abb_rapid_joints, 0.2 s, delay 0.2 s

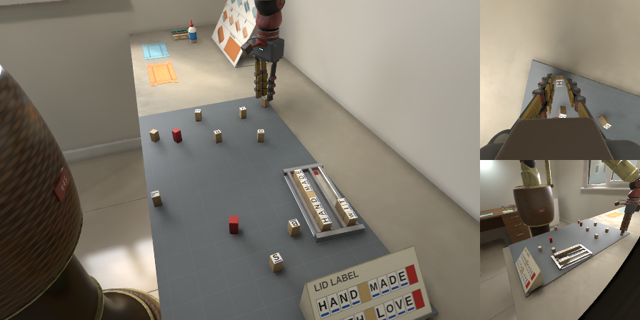R joints -34 73 17 38 0 51 5, 692 439 60, 0 0 -100, 48 -88 0, 27. Torso joints 413. Camera 443 -407 522, 14 75 -65, 98 -20 -2
MoveAbsJ [-33.6,72.6,17.4,38.4,-0.2,51.2,5.2], vmax, fine, tool0;
g_MoveTo 27.5;
Set_torso [412.6];

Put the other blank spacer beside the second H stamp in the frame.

MoveAbsJ [-33.5,73.5,17.2,37.8,-0.2,51.2,5.2], vmax, fine, tool0;
g_MoveTo 13.5;
